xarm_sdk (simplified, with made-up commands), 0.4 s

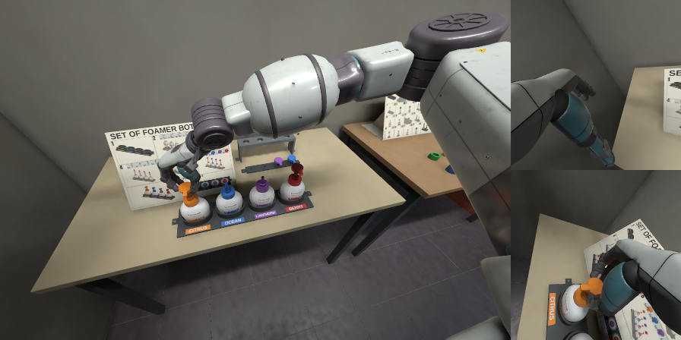R 604 102 179, 2 3 -100, 52 85 3, 33, tips 21 32 152, 34 85 154, 9 85 154. L 604 461 402, -1 0 -100, -73 -68 1, 119, tips 21 14 152, 30 -130 154, 6 -130 154. Base. Head -14 44. Camera 215 -20 578, 70 -18 -69, -25 -97 0
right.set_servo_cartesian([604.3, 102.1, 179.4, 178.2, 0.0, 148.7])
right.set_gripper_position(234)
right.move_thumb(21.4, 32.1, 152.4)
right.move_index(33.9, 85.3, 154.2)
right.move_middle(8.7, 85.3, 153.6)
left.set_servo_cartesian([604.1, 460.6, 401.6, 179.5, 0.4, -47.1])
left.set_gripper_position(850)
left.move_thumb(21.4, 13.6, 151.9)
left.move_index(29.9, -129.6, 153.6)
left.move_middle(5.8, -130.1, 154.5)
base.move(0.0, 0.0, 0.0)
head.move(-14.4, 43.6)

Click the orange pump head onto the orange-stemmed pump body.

right.set_servo_cartesian([604.3, 101.9, 177.8, 178.2, 0.0, 148.7])
right.set_gripper_position(274)
right.move_thumb(21.3, 28.5, 152.6)
right.move_index(34.1, 88.7, 154.2)
right.move_middle(8.7, 88.7, 153.6)
left.set_servo_cartesian([604.2, 460.6, 401.4, 179.5, 0.5, -47.1])
base.move(-0.1, 0.1, 0.0)
